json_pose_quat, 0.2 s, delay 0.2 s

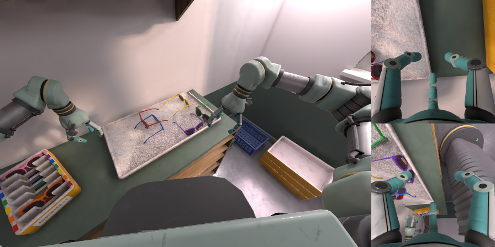R 452 -198 177, -10 33 -94, -96 20 17, 96, tips 0 -56 147, 48 28 147, -48 28 147. L 483 394 129, -1 -2 -100, -80 61 0, 55, tips 0 35 146, 31 -18 147, -30 -17 146. Base. Camera 104 -7 598, 65 -7 -76, -10 -99 0
{"right": {"position": [0.452, -0.198, 0.177], "rotation": [0.065, -0.611, 0.773, 0.161], "gripper": 0.096, "thumb": [0.000, -0.056, 0.147], "index": [0.048, 0.028, 0.147], "middle": [-0.048, 0.028, 0.147]}, "left": {"position": [0.483, 0.394, 0.129], "rotation": [0.011, 0.444, -0.896, 0.008], "gripper": 0.055, "thumb": [0.000, 0.035, 0.146], "index": [0.031, -0.018, 0.147], "middle": [-0.030, -0.017, 0.146]}, "base": [0.000, 0.000, 0.000]}

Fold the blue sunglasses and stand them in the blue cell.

{"right": {"middle": [-0.049, 0.028, 0.147]}, "left": {"position": [0.534, 0.253, 0.130], "rotation": [0.005, 0.351, -0.936, 0.005], "thumb": [0.000, 0.036, 0.146], "middle": [-0.031, -0.017, 0.146]}, "base": [0.000, 0.000, -0.001]}
